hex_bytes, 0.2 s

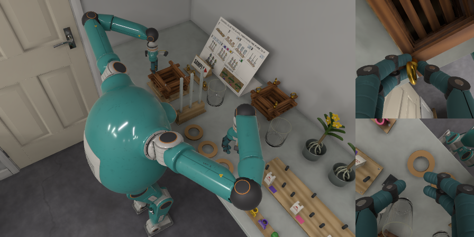R 245 972 619, 0 100 -1, -97 0 23, 25, tips 0 -22 146, 12 21 147, -12 20 146. L -128 1053 1213, -1 100 0, -1 0 -100, 6, tips 0 11 146, 12 -12 146, -12 -11 146. Base. Camera 1178, 1 78 63, 100 -1 0

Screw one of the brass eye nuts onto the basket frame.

800800800800800800CCD8008008008008008008008008007F47F280181180DD4EFFF800800800800800800800800800800800800
